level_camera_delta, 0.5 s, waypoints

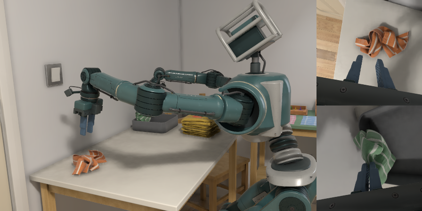R -85 328 1752, -41 89 21, 79 46 -40, 4. L -280 297 1116, -18 98 8, 44 1 90, 29. Base. Camera 1237, -1 19 98, 100 4 0

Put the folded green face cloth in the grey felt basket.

R570555464488500478496 L500500500500500500499 B500500500
